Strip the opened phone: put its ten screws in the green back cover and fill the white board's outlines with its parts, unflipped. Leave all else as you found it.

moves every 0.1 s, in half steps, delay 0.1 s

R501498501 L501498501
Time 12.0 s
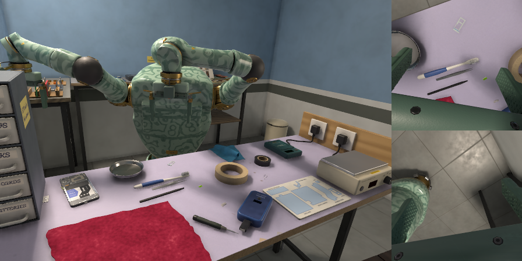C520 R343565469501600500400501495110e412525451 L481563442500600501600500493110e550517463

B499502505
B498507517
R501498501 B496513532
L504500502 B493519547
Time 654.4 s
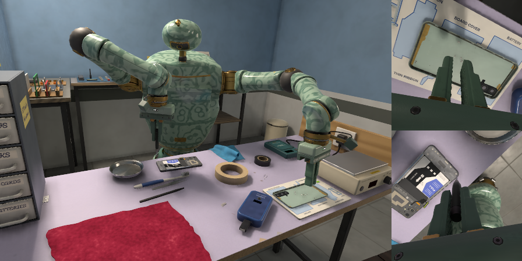C520 R470581444500600499403500525011e405502465 L590595402504599490423497437012e595527479

R501500501499616499500
R500498500499616499500e504496502
R500498500499618499500
R500498503499616499500
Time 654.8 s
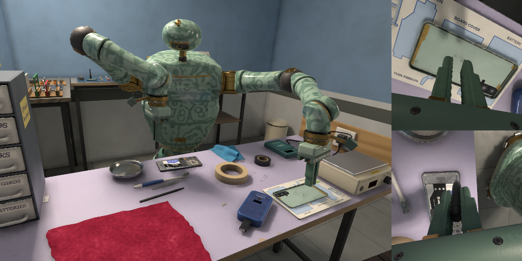C520 R470581444500600500457500591011e406501465 L590595402504599490423497437012e595527479

R500500503499616499500
R501498501499616499500e504490504
R501498501499616499500
R499498501497618500500
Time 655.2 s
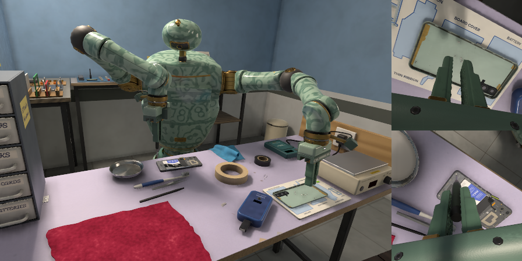C520 R470581444500600500543500590011e406500466 L590595402504599490423497437012e595527479

R499500501499616499500
R500500500499616499500
R501498501499616499500e507490505
R501498501499616499500
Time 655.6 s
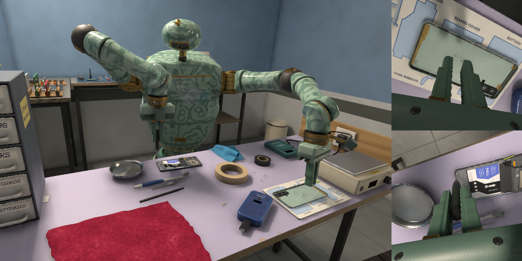C520 R470582444500600500597500524011e406500466 L590595402504599490423497437012e594527479

R499498501499618499500
R499498501499618499500
R501498501500616500500
R501500501500616500500e510490505
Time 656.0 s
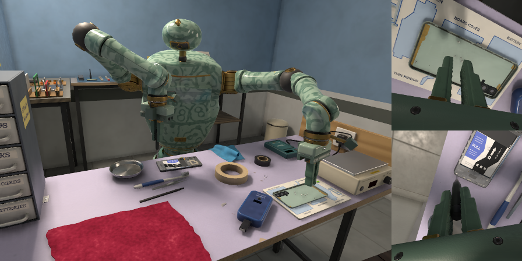C520 R470581444500600499580499440011e407498467 L590595402504599490423497437012e594527479

R500500500499616499500e500500500
R499498501499616499500
R499498501499618499500
R499500501499610499500
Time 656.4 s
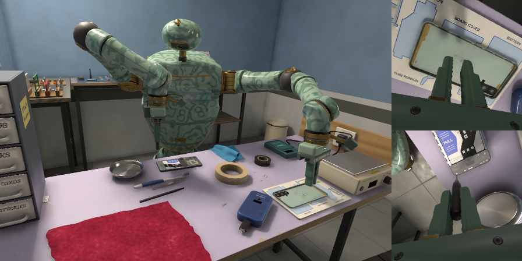C520 R470581444500600500505500400011e408497467 L590595402504599490423497437012e595527479

R500500500499568499500
R499498501500524500500
hold
R501498501
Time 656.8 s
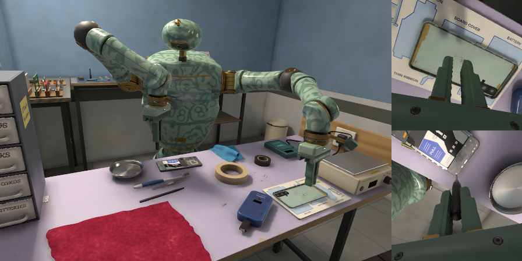C520 R470582444500600500464500407011e408497467 L590595402504599490423497437012e595527479

hold
R500502500
R499506501
R500508503
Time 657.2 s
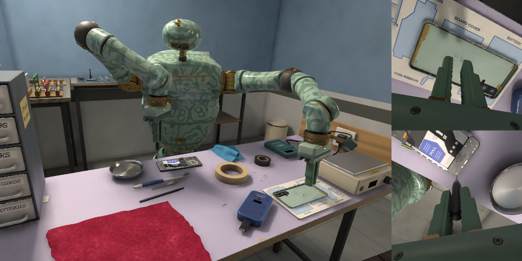C520 R470582444500600500464500407011e409497467 L590595402504599490423497437012e595527479

R501506501
hold
hold
R500502500500484500500
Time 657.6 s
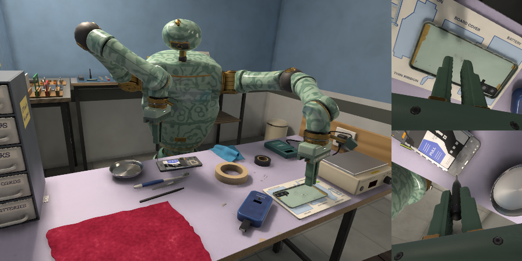C520 R470583444499600500464500407011e409498467 L590595402504599490423497437012e594527479

R500502500500464500500
R499502501500444500500
R499502501500428500500
R500502500500410500500
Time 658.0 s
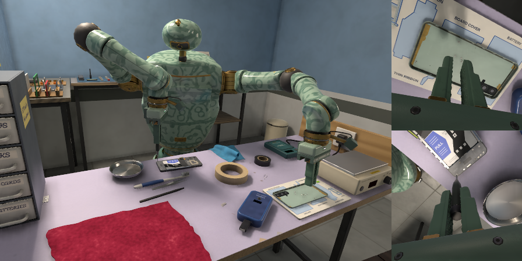C520 R470583444500600500495500400011e409498466 L590595402504599490423497437012e594527479

R501502501501396501500
R501502501501390501500
R500502503501390499500
R500502503501390499500
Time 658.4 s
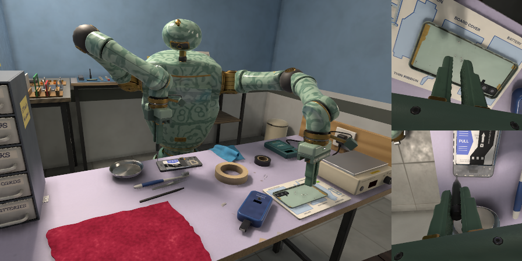C520 R470583444499600500566500425011e408500466 L590595402504599490423497437012e594527479

R500502503501388501500
R500502503501388501500
R499502501503390500500
R499502501503390500500e499504499
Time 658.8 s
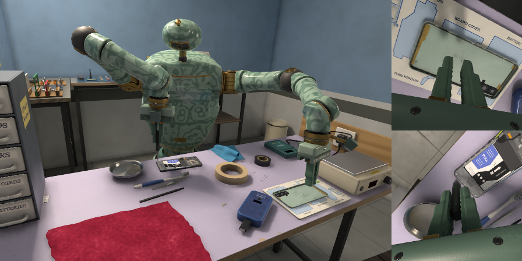C520 R470583444500600499600500498011e407501465 L590595402504599490423497437012e595527479

R500502503501388501500
R500502503501390501500
R499502501501390501500
R497502503501388501500
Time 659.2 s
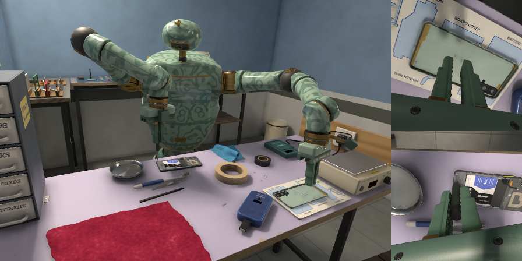C520 R470583444500600499569501573011e406502465 L590595402504599490423497437012e595527479

R497502503501388501500e500500500
R499502501501390501500
R499502501501390501500
R499502501501390501500
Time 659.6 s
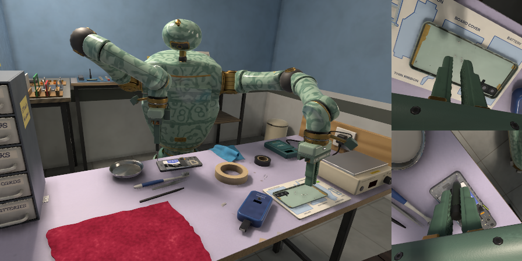C520 R470583444500600499492501600011e406502465 L590595402504599490423497437012e595527479

R499502501501390501500
R499502501500390503500
R499502501500388503500
R497502500501390501500e506498500
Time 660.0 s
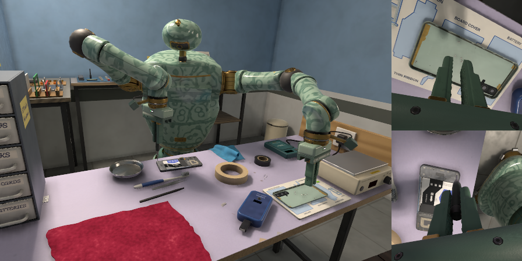C520 R470583444500600499421501562011e405503464 L590595402504599490423497437012e595527479

R499502499501390501500
R500502500500390503500
R500502500500390503500
R500502500501390501500
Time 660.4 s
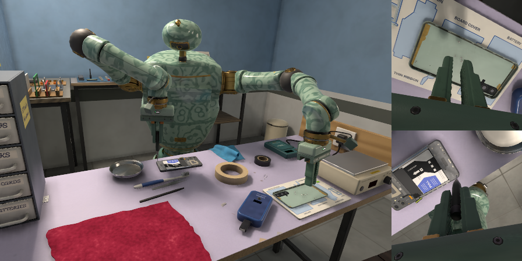C520 R470583444500600500401500484011e405503464 L590595402504599490423497437012e595527479

R499502501500396500500
R499502501500434500500
hold
R500502500500496500500
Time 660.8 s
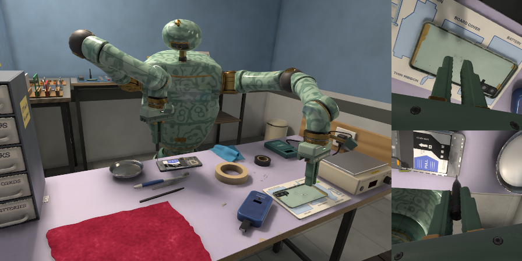C520 R470583444500600500428500431011e405504464 L590595402504599490423497437012e595527479

hold
hold
R500496500
R500492503500502500500
R500490503500514500500
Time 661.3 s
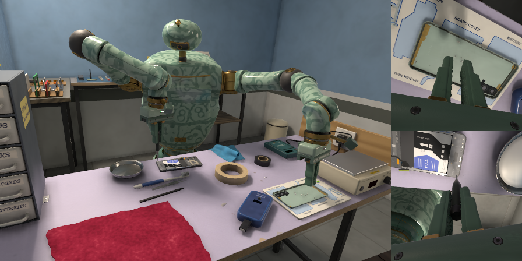C520 R470583444500600500428500431011e405504464 L590595402504599490423497437012e595527479

R499490501497532500500
R500492500497566500500e503488506
R501494501499598499500e504490504
R500496503500612497500
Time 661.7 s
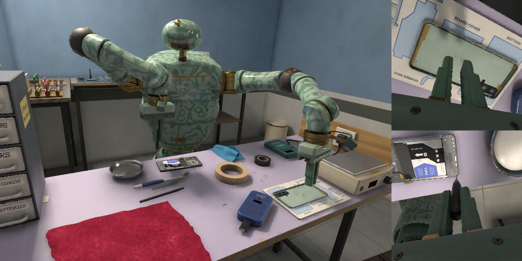C520 R470581444500600499408500462011e405502465 L590595402504599490423497437012e595527479

R499498501500616497500
R499500501499616499500
R499500501500616500500e506492503
R500498503499616499500
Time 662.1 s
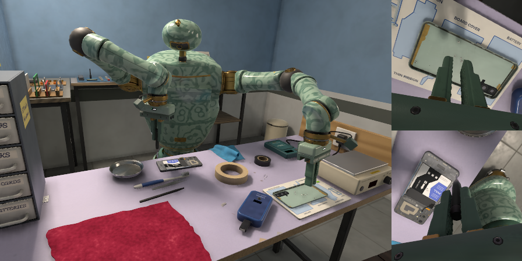C520 R470581444500600500411500546011e405502465 L590595402504599490423497437012e595527479

R501498501499618499500
R501498501499616499500
R500498500499616499500
R499498501499616499500
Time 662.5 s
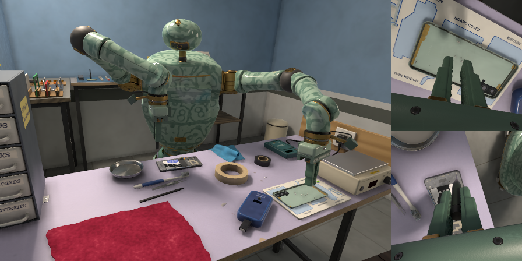C520 R470581444500600500480500598011e406501466 L590595402504599490423497437012e595527479

R500500503499616499500e503494503
R500500503499616499500
R501498501499616499500
R500498500499616499500
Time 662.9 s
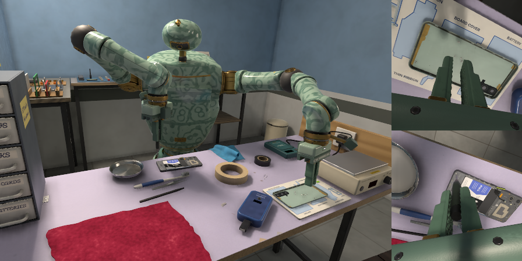C520 R470581444500600500562500578011e406500466 L590595402504599490423497437012e595527479

R500498500499618499500e507490505
R499498501500618500500
R500498503500616500500
R500500500499616499500
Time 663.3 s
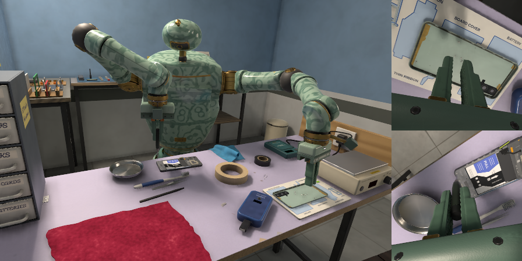C520 R470581444500600500600500501011e407499467 L590595402504599490423497437012e595527479

R500500500499616499500
R499498501499616499500e508488506
R501498501499618499500
R501498501499616499500e500504497
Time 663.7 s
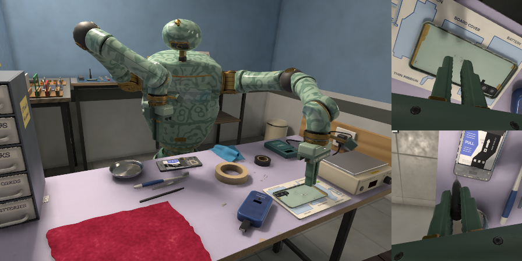C520 R470581444500600499565499424011e408497467 L590595402504599490423497437012e595527479

R500500500500616500500
R497500500500616500500
R499498501499608499500
R500498503499568499500
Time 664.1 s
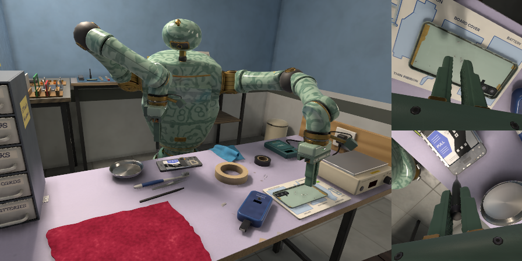C520 R470581444500600500483500401011e408497467 L590595402504599490423497437012e594527479

R500498503500526500500
hold
hold
R499506501
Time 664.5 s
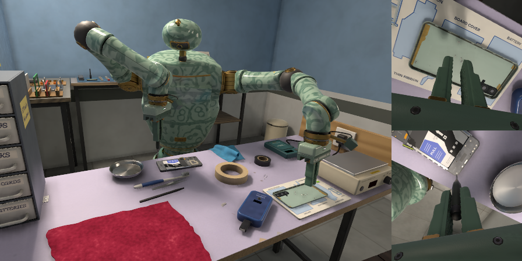C520 R470581444500600500463500407011e408497467 L590595402504599490423497437012e594527479

R499510501
R500510500
R500506500
hold
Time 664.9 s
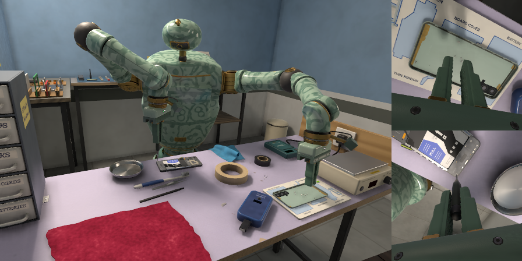C520 R470583444500600500463500407011e409498467 L590595402504599490423497437012e594527479

hold
R499502501500484500500
R499502501500464500500
R499502501500444500500
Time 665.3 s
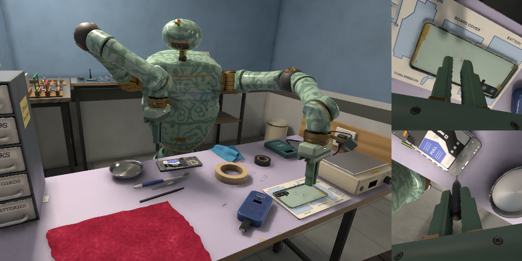C520 R470583444500600500471500404011e408498467 L590595402504599490423497437012e594527479

R499502501500426500500
R500502503501408501500
R501502501501396501500
R500502503501392501500
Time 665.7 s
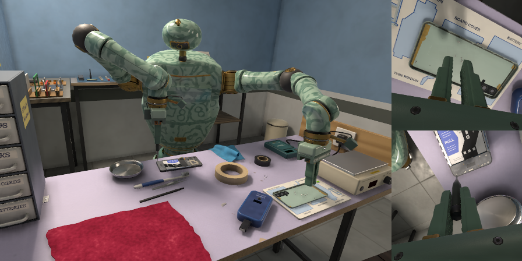C520 R470583444500600500530500405011e407499466 L590595402504599490423497437012e594527479

R500502503500390500500
R500502503501388501500
R500502503501388501500
R500502503501390501500
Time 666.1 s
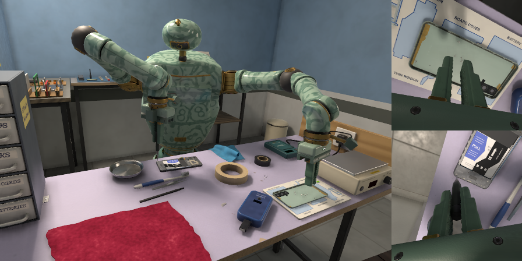C520 R470583444500600499591500458011e407501465 L590595402504599490423497437012e594527479

R499502501501388501500e499504499
R499502501503388500500
R499502501501390501500
R500502503501390501500
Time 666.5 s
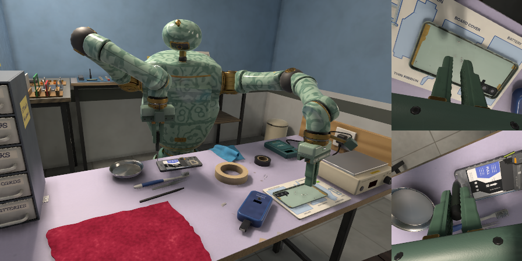C520 R470583444500600500592500539011e406502465 L590595402504599490423497437012e595527479

R500502503501388501500e497500500
R499502501501388501500
R497502503501390501500
R499502501501390501500
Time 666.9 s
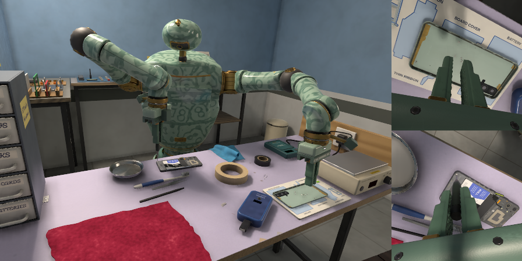C520 R470583444500600499533500594011e406502465 L590595402504599490423497437012e595527479

R499502501501390501500
R499502501501390501500
R499502501500390503500e503498500
R499502501500388503500
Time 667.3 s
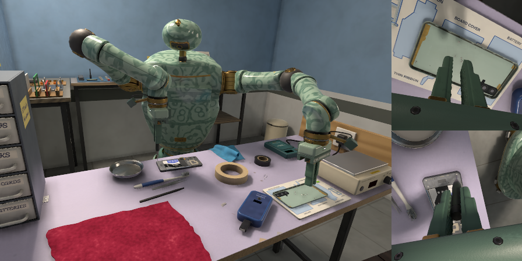C520 R470583444501600500453501588011e405503464 L590595402504599490423497437012e595527479

R499502501501388501500
R499502501501390501500
R499502501501390501500
R500502500500390503500e503498500
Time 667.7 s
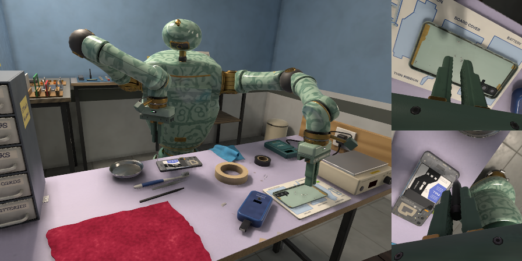C520 R470583444501600500403501524011e405503464 L590595402504599490423497437012e595527479

R500502500500390503500
R500502500501388501500
R500502500501398501500
R499502501500436500500
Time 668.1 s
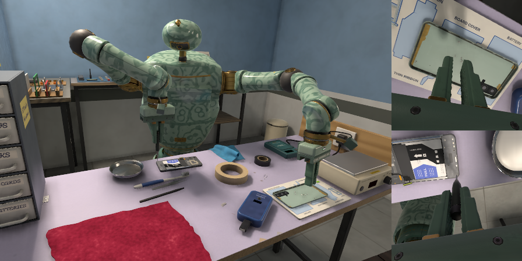C520 R470583444500600500416500445011e405504464 L590595402504599490423497437012e595527479

hold
R500502500500496500500
hold
hold
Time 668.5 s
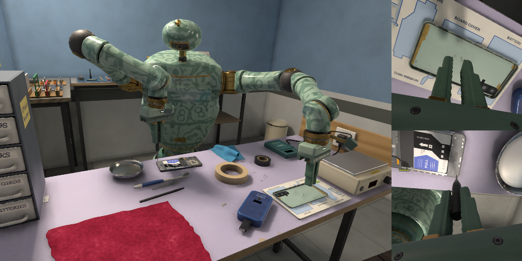C520 R470583444500600500428500431011e405504464 L590595402504599490423497437012e595527479

R500496503
R500492503
R500490500500512500500
R500490500500532500500
